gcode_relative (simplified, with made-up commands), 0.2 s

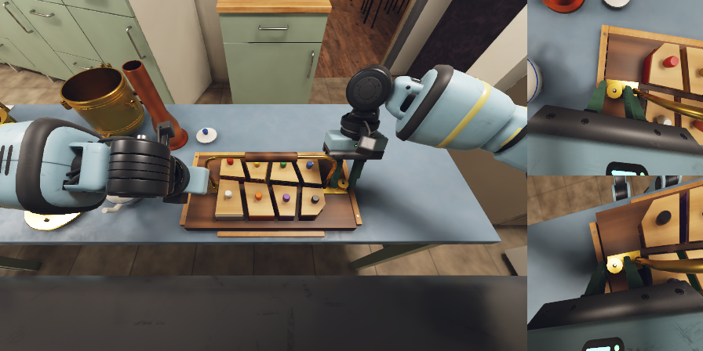R 447 -187 786, -41 0 -91, 0 100 1, 31. L 443 156 786, 41 -3 -91, -10 -99 -1, 31. Base. Head 0 58. Camera 211 0 1200, 52 0 -85, 0 -100 0

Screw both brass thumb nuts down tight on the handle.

T1 G91 G1 X-0.2 Y-0.3 Z0.1 A0.1 B0.1 C-9.1 S2.7
T2 G91 G1 X0.0 Y0.7 Z0.2 A0.0 B0.0 C-4.2 S1.9
